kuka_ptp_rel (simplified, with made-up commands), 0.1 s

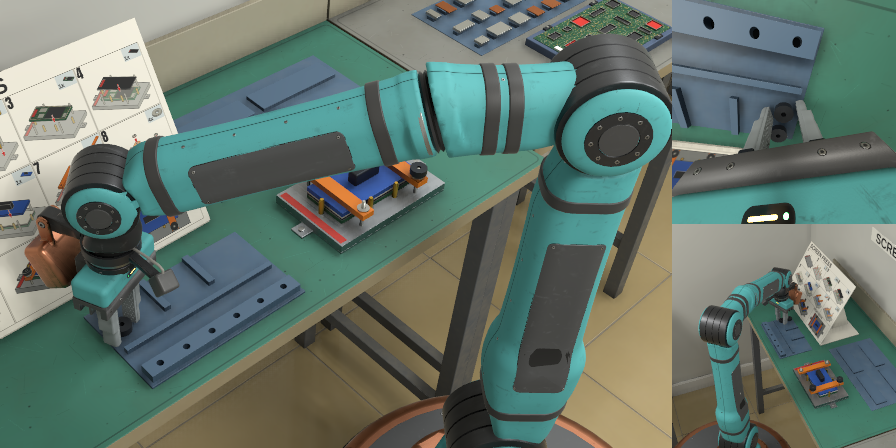R joints -56 -6 116 0 70 25, 350 429 15, 0 0 -100, -52 85 0, 34. Camera -451 742 984, 57 -46 -68, -58 -81 6

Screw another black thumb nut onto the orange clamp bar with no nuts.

PTP_REL {A1 -0.01, A2 0.06, A3 -0.05, A4 0.01, A5 0.05, A6 -0.01}
GRIP(17.8)
